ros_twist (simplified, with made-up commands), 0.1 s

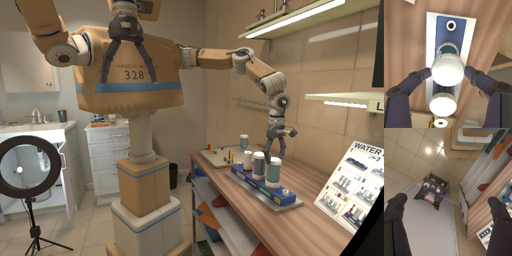R 294 -188 1301, 0 0 -100, 0 100 0, 126, tips 0 -74 146, 0 74 147. L 489 318 971, 0 0 -100, -24 -97 0, 49, tips 0 33 146, 0 -33 146. Base. Camera 815 -481 1286, -69 69 -22, 71 70 -2

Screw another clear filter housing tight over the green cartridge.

right_twist: {linear: {x: -0.003, y: 0.000, z: 0.001}, angular: {x: 0.00, y: 0.00, z: 0.00}}
right_gripper: {position: 0.126}
right_thumb: {thumb_x: 0.000, thumb_y: 0.000, thumb_z: 0.000}
right_index: {index_x: 0.000, index_y: 0.000, index_z: 0.000}
left_twist: {linear: {x: -0.003, y: 0.000, z: 0.000}, angular: {x: 0.00, y: 0.00, z: 0.00}}
left_gripper: {position: 0.054}
left_thumb: {thumb_x: 0.000, thumb_y: 0.025, thumb_z: 0.000}
left_index: {index_x: 0.000, index_y: -0.021, index_z: 0.001}
cmd_vel: {linear: {x: 0.000, y: 0.000}, angular: {z: 0.00}}
